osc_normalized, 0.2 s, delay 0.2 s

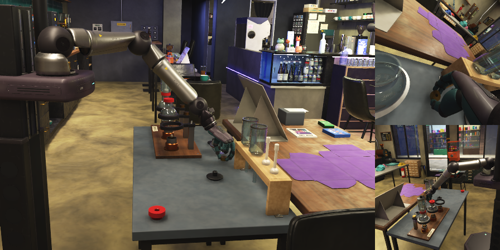R 663 210 30, 0 0 -100, 96 -28 1, 19, tips 16 31 124, 24 65 125, 6 65 125, -10 42 56, -22 41 51. Base. Camera 597 -1229 544, -6 96 -26, 100 7 3

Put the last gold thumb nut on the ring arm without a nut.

[-0.101, 0.084, 0.177, -0.002, 0.001, 0.355, 0.91, 0.000, -0.002, 0.004, 0.000, 0.000, 0.000, 0.006, 0.003, 0.005, 0.000, 0.000, 0.000, 0.000, 0.000, 0.000, 0.000, 0.000, 0.000]
